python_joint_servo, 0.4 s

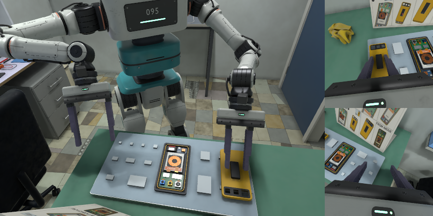R joints 92 73 -99 137 -130 76 80, 454 -302 135, 56 -11 -82, -18 -98 0, 90. L joints 53 25 -55 84 -136 64 17, 647 73 57, 54 -32 -78, -50 -86 0, 41. Torso joints 373. Base. Camera 931 -235 585, -74 24 -62, 34 94 -6
right.servo_j([1.604, 1.283, -1.732, 2.386, -2.262, 1.334, 1.393])
right.gripper.move(0.090)
left.servo_j([0.923, 0.428, -0.961, 1.467, -2.378, 1.110, 0.292])
left.gripper.move(0.041)
torso.move(0.373)
base.move(0.000, 0.000, 0.000)

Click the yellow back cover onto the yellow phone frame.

left.servo_j([0.905, 0.423, -0.968, 1.447, -2.389, 1.080, 0.285])
left.gripper.move(0.030)
